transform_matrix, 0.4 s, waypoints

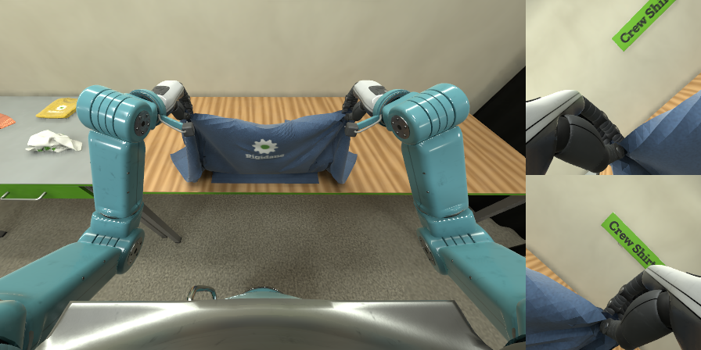R 535 -228 369, 49 -1 -87, 87 -1 49, 0, tips 15 42 122, 20 57 125, 3 56 124. L 538 201 368, 49 0 -87, -87 0 -49, 0, tips 12 -44 122, 20 -55 125, 4 -56 125. Base. Head 0 52. Camera 118 0 639, 62 0 -79, 0 -100 0
right matrix: 0.009 0.871 0.492 0.535 1.000 -0.007 -0.006 -0.228 -0.002 0.492 -0.871 0.369; gripper: 0.000; thumb: 0.015 0.042 0.122; index: 0.020 0.057 0.125; middle: 0.003 0.056 0.124
left matrix: 0.000 -0.872 0.490 0.538 -1.000 0.000 0.001 0.201 -0.001 -0.490 -0.872 0.368; gripper: 0.000; thumb: 0.012 -0.044 0.122; index: 0.020 -0.055 0.125; middle: 0.004 -0.056 0.125
base: 0.000 0.000 0.000
head: -0.002 0.908

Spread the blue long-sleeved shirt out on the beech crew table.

right matrix: 0.009 0.862 0.507 0.533 1.000 -0.007 -0.006 -0.228 -0.002 0.507 -0.862 0.377; thumb: 0.019 0.067 0.110; index: 0.020 0.037 0.116; middle: 0.004 0.047 0.120
left matrix: 0.000 -0.863 0.505 0.536 -1.000 0.000 0.001 0.201 -0.001 -0.505 -0.863 0.376; thumb: 0.019 -0.070 0.109; index: 0.020 -0.035 0.116; middle: 0.005 -0.045 0.120
